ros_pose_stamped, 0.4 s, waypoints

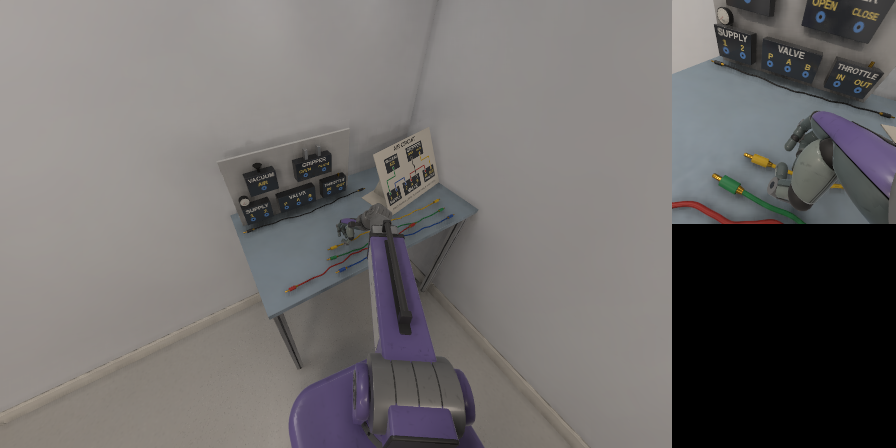R 599 -105 40, -10 40 -91, 99 7 -8, 6, tips 17 30 104, 18 66 105, 6 36 87, -9 31 78, -18 32 70. Base. Camera 31 141 775, 65 -26 -72, -37 -93 0
pose: {position: {x: 0.5992, y: -0.1053, z: 0.0403}, orientation: {x: -0.672, y: -0.709, z: -0.115, w: 0.180}}
gripper: {position: 0.0056}
thumb: {thumb_x: 0.0174, thumb_y: 0.0305, thumb_z: 0.1038}
index: {index_x: 0.0178, index_y: 0.0656, index_z: 0.1046}
middle: {middle_x: 0.0060, middle_y: 0.0365, middle_z: 0.0870}
ring: {ring_x: -0.0086, ring_y: 0.0314, ring_z: 0.0781}
little: {little_x: -0.0183, little_y: 0.0322, little_z: 0.0703}
base: {forward: 0.0000, left: 0.0000, turn_left: 0.000}

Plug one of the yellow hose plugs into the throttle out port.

pose: {position: {x: 0.5958, y: -0.0711, z: -0.0068}, orientation: {x: -0.663, y: -0.719, z: -0.069, w: 0.196}}
gripper: {position: 0.0057}
thumb: {thumb_x: 0.0179, thumb_y: 0.0310, thumb_z: 0.1033}
index: {index_x: 0.0173, index_y: 0.0655, index_z: 0.1046}
middle: {middle_x: 0.0060, middle_y: 0.0365, middle_z: 0.0872}
ring: {ring_x: -0.0087, ring_y: 0.0321, ring_z: 0.0780}
little: {little_x: -0.0180, little_y: 0.0328, little_z: 0.0705}
